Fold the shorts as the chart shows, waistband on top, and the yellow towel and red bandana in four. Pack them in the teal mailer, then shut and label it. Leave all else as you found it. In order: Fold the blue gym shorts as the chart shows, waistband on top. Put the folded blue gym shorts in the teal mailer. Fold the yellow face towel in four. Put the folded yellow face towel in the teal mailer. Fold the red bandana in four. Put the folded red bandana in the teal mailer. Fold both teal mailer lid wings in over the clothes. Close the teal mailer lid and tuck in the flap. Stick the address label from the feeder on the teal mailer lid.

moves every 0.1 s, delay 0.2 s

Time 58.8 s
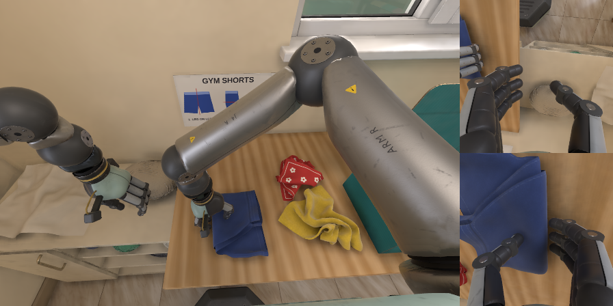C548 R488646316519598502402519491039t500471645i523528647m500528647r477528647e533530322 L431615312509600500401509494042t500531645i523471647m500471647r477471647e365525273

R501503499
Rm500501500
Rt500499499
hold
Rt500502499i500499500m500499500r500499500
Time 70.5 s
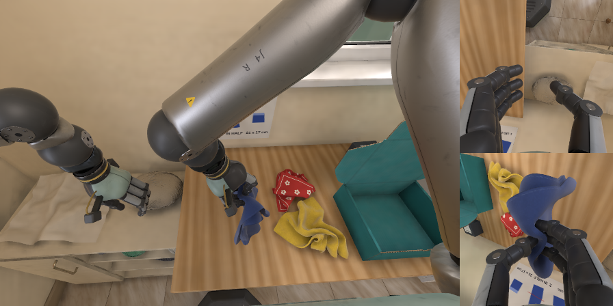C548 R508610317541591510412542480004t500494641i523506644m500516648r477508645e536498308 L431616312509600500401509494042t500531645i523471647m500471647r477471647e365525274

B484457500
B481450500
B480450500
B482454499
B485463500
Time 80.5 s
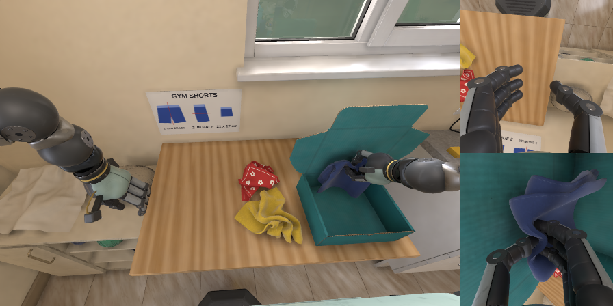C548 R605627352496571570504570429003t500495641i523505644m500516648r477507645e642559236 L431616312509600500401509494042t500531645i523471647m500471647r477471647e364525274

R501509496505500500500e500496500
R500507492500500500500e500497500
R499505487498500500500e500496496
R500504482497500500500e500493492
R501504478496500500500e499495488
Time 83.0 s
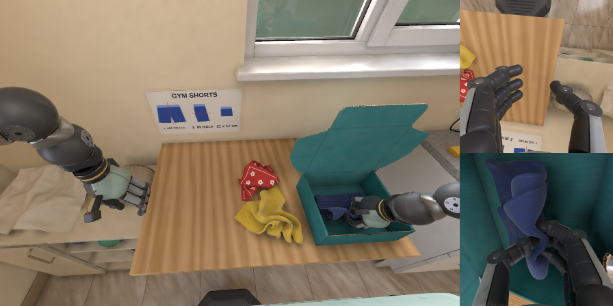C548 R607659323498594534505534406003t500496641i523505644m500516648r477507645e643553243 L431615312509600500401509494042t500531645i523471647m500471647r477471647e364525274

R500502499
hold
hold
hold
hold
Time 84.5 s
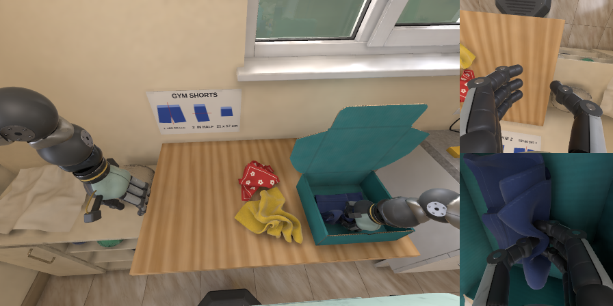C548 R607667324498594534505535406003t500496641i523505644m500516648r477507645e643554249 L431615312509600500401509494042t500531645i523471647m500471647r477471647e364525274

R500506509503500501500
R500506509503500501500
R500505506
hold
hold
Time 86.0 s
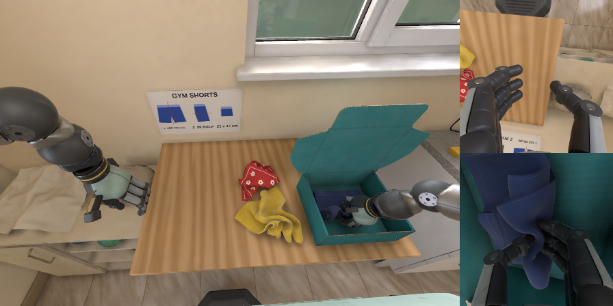C548 R607668327498595530505530405009t500487644i523511646m500514647r477511646e642554254 L431615312509600500401509494042t500531645i523471647m500471647r477471647e364525274

R500498496494500499500i500505500m500501500r500504500
R500498496494500500500t500492500i500508500m500505500r500504500
R500499496495500500500i500506500m500503501r500501500
R499499496495500500500t500493499m500506500r500503500
R500498497495500499500t500490499i500503500m500508500r500506500
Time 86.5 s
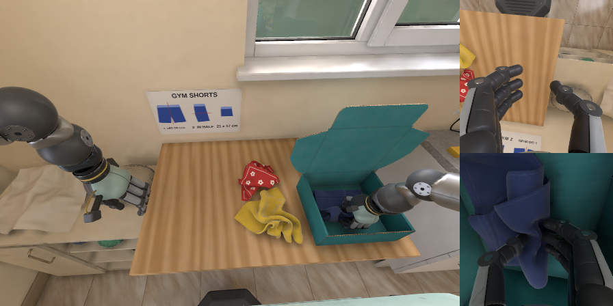C548 R607668325499598520505520402022t500477646i523521647m500517646r477520647e641554258 L431615312509600500401509494042t500531645i523471647m500471647r477471647e364525274

R500498498
R499499499499500500500m500504500
hold
Rt500499500
Rt500503500
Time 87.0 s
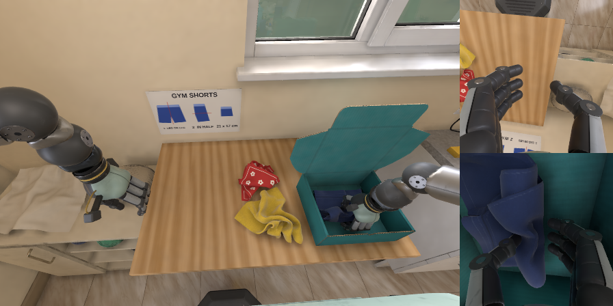C548 R607667323499599514505514401041t500467645i523526647m500526647r477526647e640554261 L431615312509600500401509494042t500531645i523471647m500471647r477471647e364525274

Rt500505500
R500500500t500506500
hold
Rt500504500
hold
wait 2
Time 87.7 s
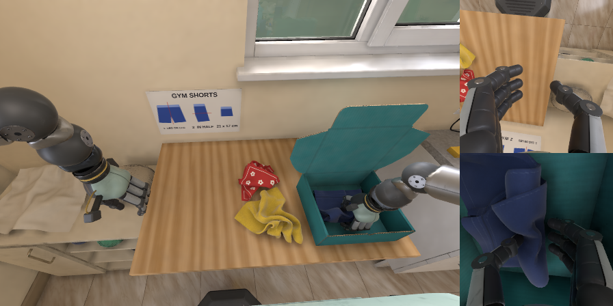C548 R607668324499599514506514401036t500472645i523526647m500526647r477526647e640554261 L431615312509600500401509494042t500531645i523471647m500471647r477471647e364525274

Rt500501501
R500500499499500500500
R500498499495500500500
R499496499490500499500
R499496498486500499500
R499496496484500499500
R500495495484500498500e485498537
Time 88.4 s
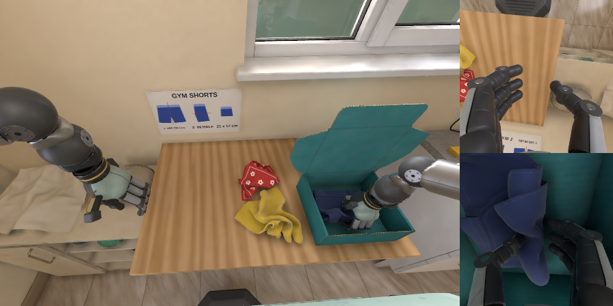C548 R607667324499600507506507400035t500473645i523526647m500526647r477526647e639554266 L431615312509600500401509494042t500531645i523471647m500471647r477471647e364525274

R500495494484500498500t500499500e484497535
R500495494485500499500t500499499
R500496492485500499500t500498499
R500497492487500499500
R500499492488500499500
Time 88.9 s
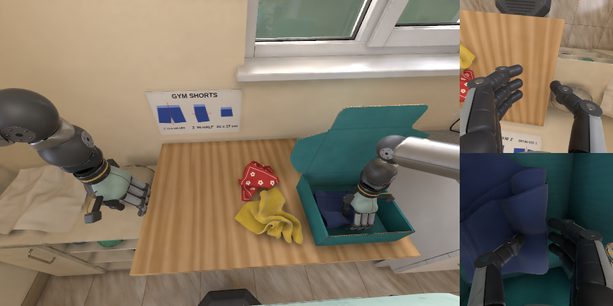C548 R607665320501597477505477403035t500473645i523526647m500526647r477526647e632554282 L431616312509600500401509494042t500531645i523471647m500471647r477471647e364525273

R500499491490500499500
R500499491492500500500e489498515
R500500492494499500500e490497514
R500499494496499499500e492498511
R500499495497500499500
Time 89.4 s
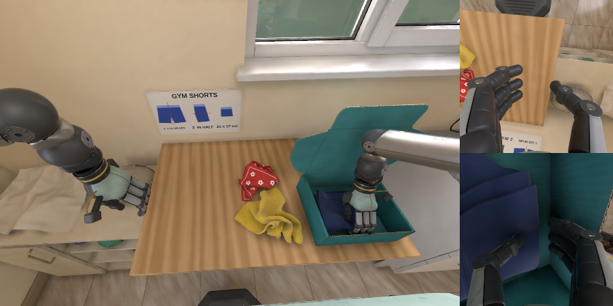C548 R607664316502590457505457410036t500472645i523526647m500526647r477526647e626554292 L431616312509600500401509494042t500531645i523471647m500471647r477471647e364525273

hold
R499500499
hold
hold
R500486500503500501500 L516505502500504501500
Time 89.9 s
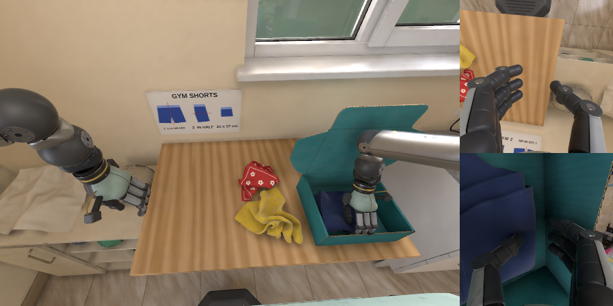C548 R607664314503588453505453412036t500472645i523526647m500526647r477526647e624554295 L431616312509600500401509494042t500531645i523471647m500471647r477471647e364525273

R500472501505500501500 L532510506500507501500t500497500i500502500m500502500r500502500
R501469502506500500500e511479485 L540512507501508501500t500499500m500501500
R500471503506500500500e509480487 L539513507501509501500t500497500m500501500
R499472503505500500500e509485487 L536513506501509501500t500491498i500505499m500505499r500505499
R499475502505500500500e508489487 L533513506501508501500t500498500i500502500m500503500r500502500
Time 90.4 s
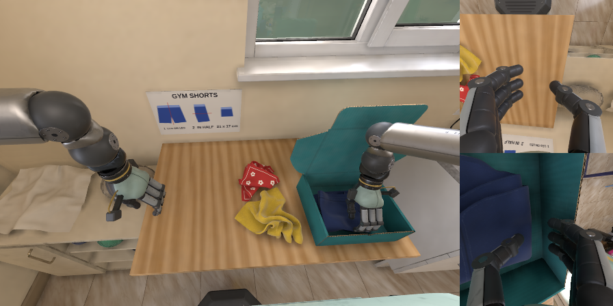C548 R607655315502591459505459409036t500472645i523526647m500526647r477526647e628549289 L442619314507600499400507503040t500529645i523472647m500472646r477472647e373523286

R498478503505500501500e507490488 L532513506501508501500t500497500i500503500r500503500
R497480503506500501500e505490489 L532513506501509501500t500501501i500500501r500501500
R496482503507500500500e504492490 L531514506501509501500t500499500i500501500
R494483504507500500500 L530514506501508501500t500496499i500502499m500503499r500502499
R491484504508500500500 L528515505501508501500t500500501i500501500m500500501r500500501
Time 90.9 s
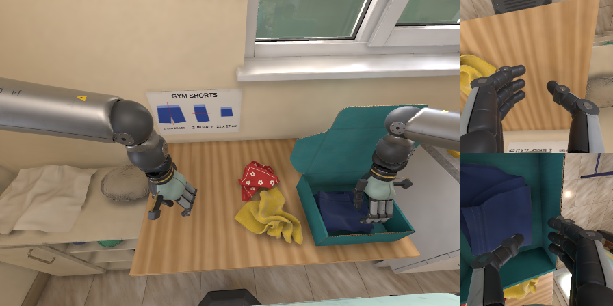C548 R606642318501595469506469405036t500472645i523526647m500526647r477526647e632542281 L461627318504600499402504520033t500525644i523475647m500475646r477476647e393523304

R488485504508500500500 L526515505500509501500t500497500i500502500m500502500r500502500
R484485504508500501500 L526514505501509501500t500501501i500500501m500500501r500500501e533506514
R482487505508500501500 L524515505501508501500t500498500i500501500m500502500r500502500
R482489504508500501500 L523515505501508501500t500494498i500503499m500504499r500504499
R481491504508500501500 L522515504501508501500t500499500i500501500m500501500r500501500
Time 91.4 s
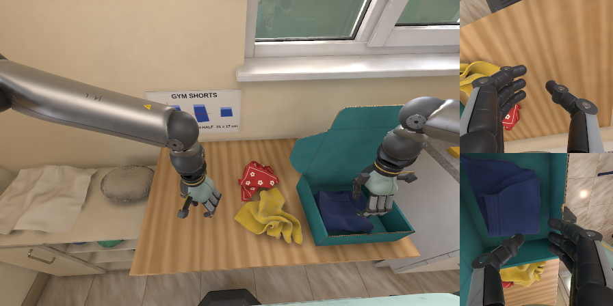C548 R601635321501599484506484402036t500472645i523526647m500526647r477526647e635541274 L477636321501600499406502535030t500524645i523477647m500476647r477477647e412527314

R480493503508500500500 L521516504501507501500i500501500m500501500r500501500
R481495503508500500500t500501501i500499500m500499500r500499500 L519516504500505500500
R481497502t500502500i500498500r500498500e498495506 L518516504500504499500
R481499502t500505499i500496499m500497499r500496499e495492513 L518516504501504499500
R480499502t500502500i500499500m500499500r500499500e493493516 L518517504501505500500t500501500
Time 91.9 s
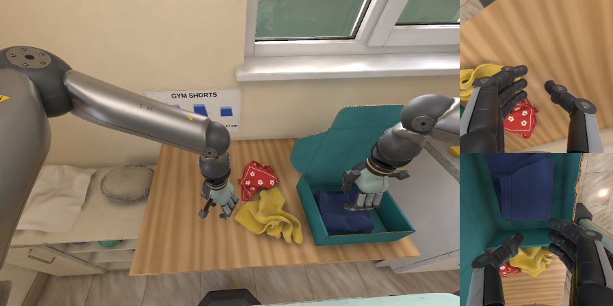C548 R591630324501600499506499400036t500472645i523526647m500526647r477526647e636541272 L490645324499600500412500548026t500522645i523478646m500478647r477479647e427533319

R480500501t500504499i500498499m500498499r500498499e492493516 L517518504500505500500
R479499501t500500501i500499500m500500501r500499500 L516517504500504500500
R478498501t500501500m500499500 L516517503501504500500
R478499501t500506499i500496500m500497500r500497500 L515518502501505499500
R477499500t500502500i500499500m500498500r500498500 L513519502500505499500
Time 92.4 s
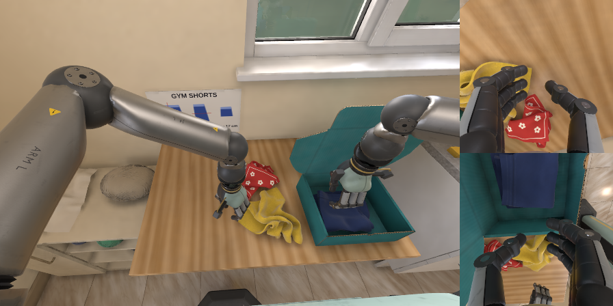C548 R581631326500600500506500400030t500475644i523523646m500524646r477523646e632537280 L500655327499600500416500555027t500523645i523478646m500478647r477479647e438541321

R476499499t500503500i500499500r500499500 L511519503500504500500
R478499500t500499500 L510517503501504500500
R486499499t500499500 L507510501
R495499498
hold
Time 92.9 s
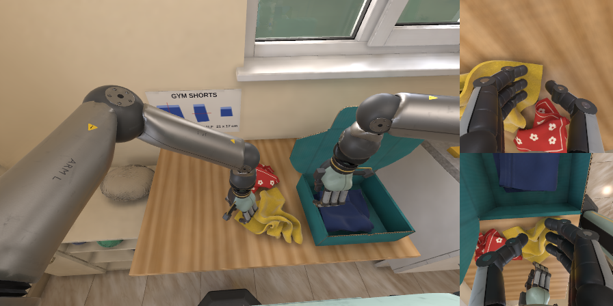C548 R569630327501600500506500400026t500478644i523521646m500522646r477521646e626534290 L507665329500600500422500562027t500523645i523478646m500478647r477479647e448549321

hold
hold
hold
R499499500
hold
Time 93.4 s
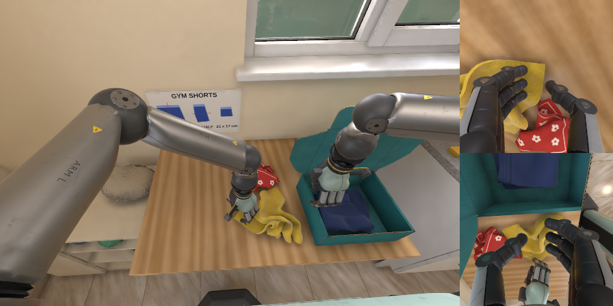C548 R568630327500600500506500400027t500477644i523521646m500522646r477521646e625534290 L508666329500600501422499562027t500523645i523478646m500478647r477479647e448550321

R499498499
hold
hold
hold
L498503500498501498500e498502501
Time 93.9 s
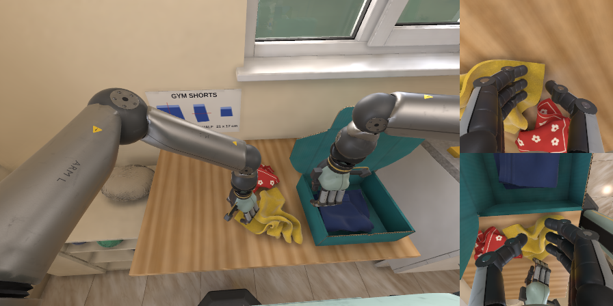C548 R568630327500600500506500400027t500477644i523521646m500522646r477521646e625534290 L508666329500600500422499562027t500523645i523478646m500478647r477479647e448550321

L498507500497501496500e495503501
L498508500497501495500e492508502
L498507500497501496500
L499507500498501497500
L500506499
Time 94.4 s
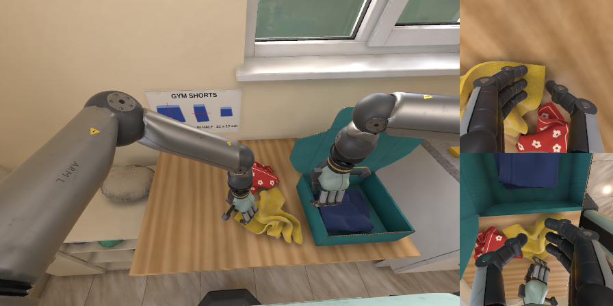C548 R568630327500600500506500400027t500477644i523521646m500522646r477521646e625534290 L508669329505600496423506563027t500523645i523478646m500478647r477479647e446551321

L499506498
L499505499t500499500i500501500m500502500r500502500
L499504498t500498500m500501500r500501500
L500504498499500499500t500494499i500504499m500504499r500504499
Lt500489497i500506498m500506498r500506498
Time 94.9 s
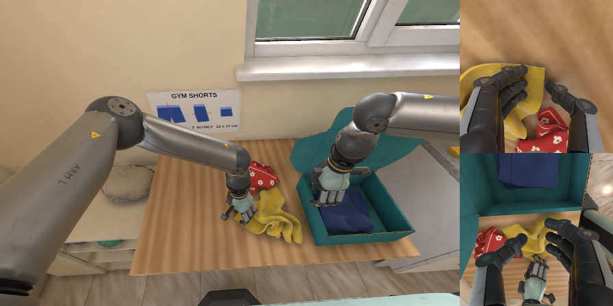C548 R568630327500600500506500400027t500477644i523521646m500522646r477521646e625534291 L508672330506600495424508564026t500522644i523478646m500479647r477479647e445554321

L501504497498500498500t500488496i500506498m500506498r500506498
Lt500490497i500505499m500505499r500505499
Li500504500m500504500r500504500
L499501498499500499500t500496499i500503500m500503500r500503500
L499501498t500497500i500503500m500503500r500503500
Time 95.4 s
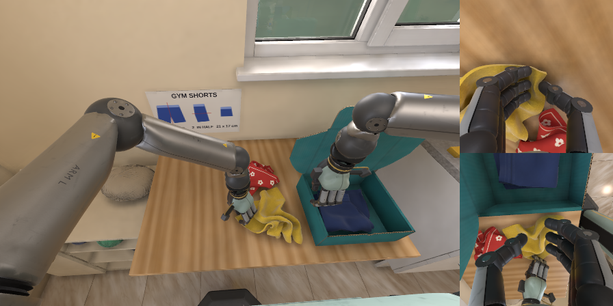C548 R568630327500600500506500400027t500477644i523521646m500522646r477521646e625534290 L508672329508599493424511564009t500511641i523485645m500485645r477486645e444554321

Lt500497500i500503500m500503500r500503500
L499501499500500499500t500497500i500503500m500503500r500503500
L499501499499500499500i500503500m500504500r500503500
Lt500496499i500503500r500503500
Lm500504500r500503500
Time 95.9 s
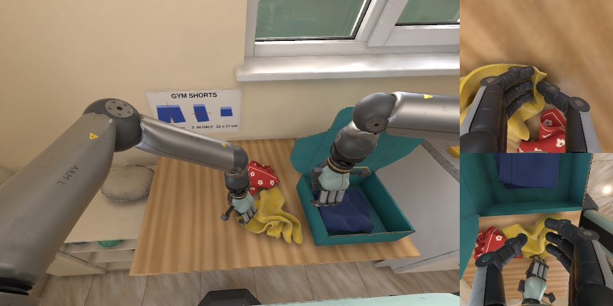C548 R568630327500600500506500400027t500477644i523521646m500522646r477521646e625534291 L509672329510599492424513564003t500509641i523488645m500488645r477489645e443555321

Lt500495499i500503500m500505499
Lr500503500
Lt500494498i500503499
Li500503499m500506498r500503499
Li500503499
hold
Lt500494498
L498501498
L498496498501499501500
L498491498
L498488498502500502500i500502500m500507498r500502500
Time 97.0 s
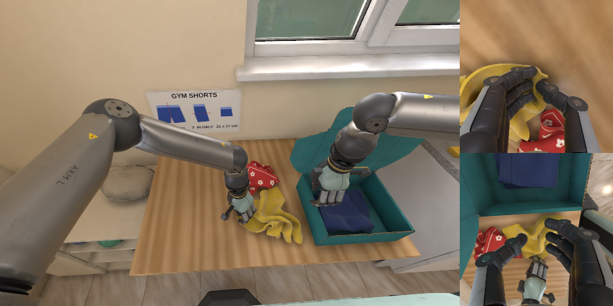C548 R568630327500600500506500400027t500477644i523521646m500522646r477521646e625534290 L509672329510599491424514564003t500508642i523492645m500487646r477493644e443555321

L497487497502501502500t500494497m500508498
L495489495501503502500
L490491495502505502500t500493497i500501500r500502500
L484492493502506501500i500501500
L479492492501506501500e488487500
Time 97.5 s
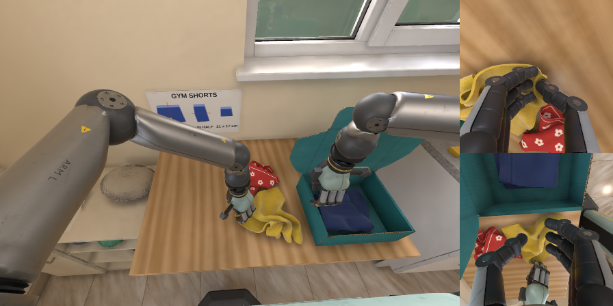C548 R568630327500600500506500400027t500477644i523521646m500522646r477521646e625534290 L507666328507600494425509566002t500508642i523494645m500487646r477494644e442550321

L474492492501506502500i500502500m500509498
L471493490502507502500t500492497
L468494489502507502500
L467494489501507501500i500501499m500509497r500502499
L467495490501506501500t500491496i500501499
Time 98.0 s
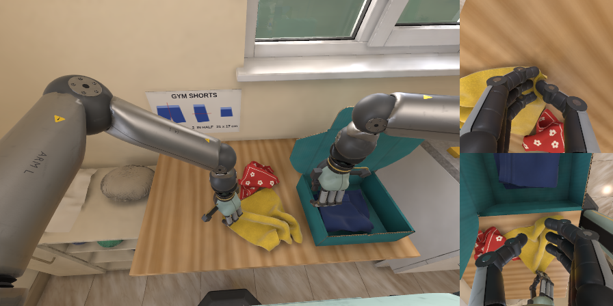C548 R568631327500600500506500400027t500477644i523521646m500522646r477521646e625534290 L494663323503600497434505575002t500508643i523495645m500488647r477495645e435544321

L466496490502506502500m500510497e471499496
L468496490502506502500i500501500e473501495
L471498491501506502500e477499495
L473499492501506501500e474504493
Re499498500 L474499493501505500500e470507493
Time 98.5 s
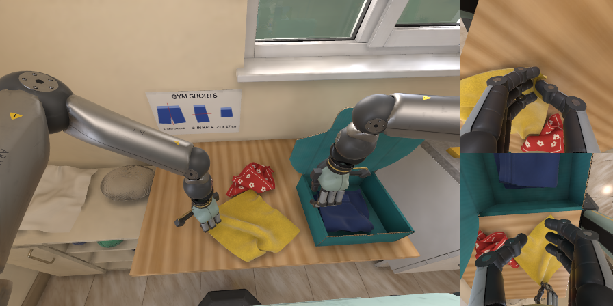C548 R568631327500600500506500400027t500477644i523521646m500522646r477521646e626534290 L476661319500600499443501582002t500507643i523496644m500488647r477496644e420541319

L474500493500505500500e472507491
L474499493500505500500e473506490
L474501493500504501500e473509489
L475500493500504501500
L476500494500504500500
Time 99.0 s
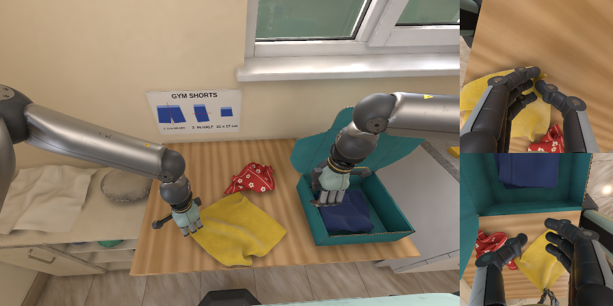C548 R568630327500600500506500400027t500477644i523521646m500522646r477521646e625533290 L462660315500600500452500588002t500507643i523496644m500487648r477496644e404543314

L476500494500505500500e475506486
L475501494500505500500e472511483
L475502494500504500500e476506484
L476502494500504500500e478502484
L479501495501504500500e480505485
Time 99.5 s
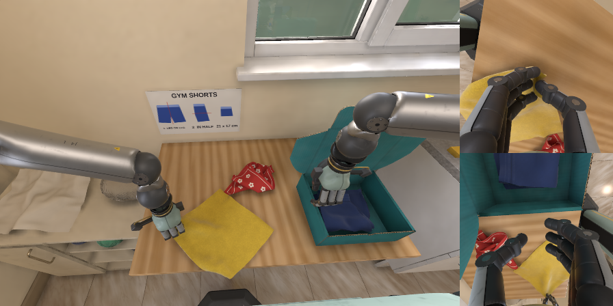C548 R568630327500600500506500400027t500477644i523521646m500522646r477521646e625533290 L449660313500600500459500591002t500507643i523496644m500487648r477496644e389546306

L486501496
L495500498500501500500
hold
hold
hold
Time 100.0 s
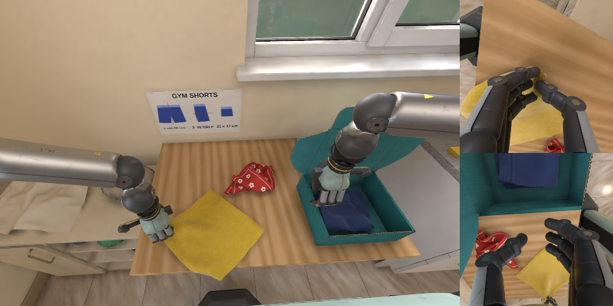C548 R568630327500600500506500400027t500477644i523521646m500522646r477521646e626533290 L442661311500600500464500593002t500507643i523497644m500487648r477496644e381548300

hold
R483500502500497500500
R467500506500494500500
R461501507500493500500
R461501507500492501500
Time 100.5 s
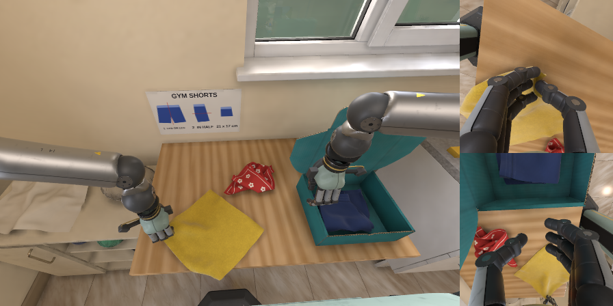C548 R563630328500600500509500400027t500477644i523521646m500522646r477521646e623533293 L441661312500600500464500593002t500507643i523497644m500487648r477496644e381548300

R463502506500492501500e468496527
R465502506501493500500e468495525
R466503506501493500500e468498523
R465504507500492501500
R467504507500492501500
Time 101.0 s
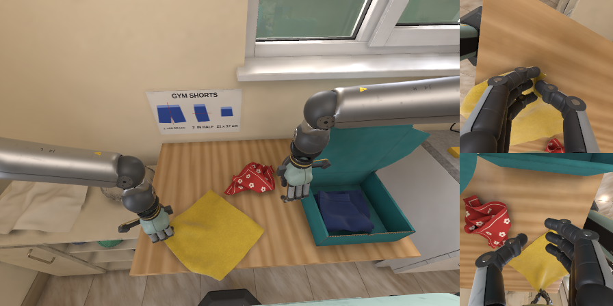C548 R543632333500600500523500403027t500477644i523521646m500522646r477521646e608530308 L442661311500600500464500593002t500507643i523497644m500487648r477496644e381548300

R468505507500493500500
R468505507500493500500
R470505506500492500500
R470505506500492500500
R470506507500493500500
